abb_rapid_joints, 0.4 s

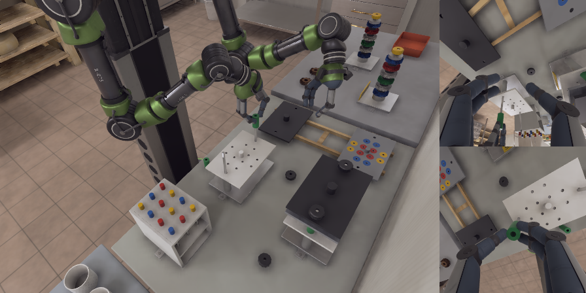R joints -40 -7 133 15 -79 153, 372 51 217, 19 8 -98, -36 -92 -14, 13, tips 0 -16 145, 12 14 146, -12 14 146. L joints 11 9 115 40 -97 157, 501 194 212, -15 -27 -95, 83 -55 2, 43, tips 0 31 145, 12 -30 147, -12 -30 146. Torso joints 670. Base. Camera 750 -504 800, -48 48 -73, 77 64 -9
T_ROB_R: MoveAbsJ [-40.3,-6.9,133.0,14.7,-79.2,152.9], vmax, fine, tool0;
T_ROB_R: g_MoveTo 13.1;
T_ROB_R: Set_thumb [0.0,-15.9,144.8];
T_ROB_R: Set_index [11.5,14.4,146.4];
T_ROB_R: Set_middle [-11.5,14.1,146.4];
T_ROB_L: MoveAbsJ [10.5,8.6,114.7,39.5,-97.5,157.2], vmax, fine, tool0;
T_ROB_L: g_MoveTo 43.2;
T_ROB_L: Set_thumb [0.0,30.7,145.3];
T_ROB_L: Set_index [11.5,-29.5,146.9];
T_ROB_L: Set_middle [-11.5,-29.7,146.4];
Set_torso [669.6];
Set_base [0.0,0.0,0.0];

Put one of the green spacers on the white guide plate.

T_ROB_R: MoveAbsJ [-40.7,-9.8,128.6,14.7,-72.0,151.0], vmax, fine, tool0;
T_ROB_R: g_MoveTo 0.0;
T_ROB_R: Set_thumb [0.0,-11.2,143.3];
T_ROB_R: Set_index [11.5,8.5,144.4];
T_ROB_R: Set_middle [-11.5,9.4,145.1];
T_ROB_L: g_MoveTo 43.9;
T_ROB_L: Set_thumb [0.0,30.3,145.3];
T_ROB_L: Set_index [11.5,-29.4,147.0];
T_ROB_L: Set_middle [-11.5,-29.3,147.0];
